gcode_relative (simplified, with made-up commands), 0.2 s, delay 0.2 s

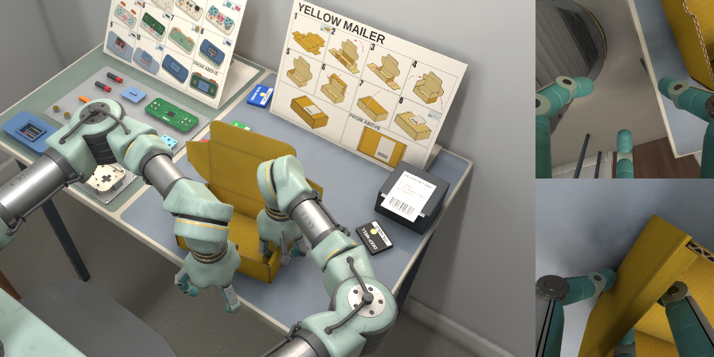R 537 -95 21, -1 0 -100, -17 99 0, 3, tips 0 -17 144, 6 2 145, -4 2 146. L 365 -74 106, 5 2 -100, 98 17 5, 71, tips 0 45 147, 37 -21 147, -37 -22 147. Base. Camera 24 -425 1015, 52 36 -78, 57 -82 0

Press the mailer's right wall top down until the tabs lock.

T1 G91 G1 X0.0 Y0.0 Z0.0 A0.0 B0.0 C0.0 S36.5
T2 G91 G1 X4.5 Y-10.3 Z-2.1 A-0.1 B-0.1 C0.2 S132.9
T2 M100 (thumb) 0.0 2.8 0.1
T2 M100 (index) 3.2 -2.2 -0.4
T2 M100 (middle) -3.3 -2.2 -0.4
